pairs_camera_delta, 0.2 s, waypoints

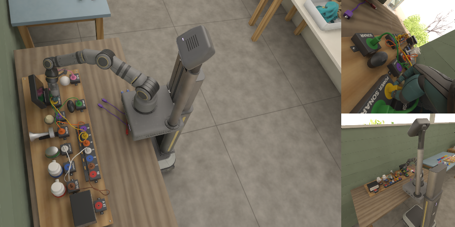R -663 -83 1629, -35 54 77, 32 84 -44, 3, tips 7 28 104, 14 50 105, 5 37 56. Base. Camera 1556, 17 -46 -87

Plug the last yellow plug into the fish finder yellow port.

position x=+13 y=-20 z=-30 rotation rx=+1.4 ry=+2.3 rz=+1.8 grip=+14 thumb thumb_x=+6 thumb_y=-10 thumb_z=+1 index index_x=-1 index_y=+11 index_z=+0 middle middle_x=+0 middle_y=+0 middle_z=+7 | base forward=+0 left=+0 turn_left=+0.0
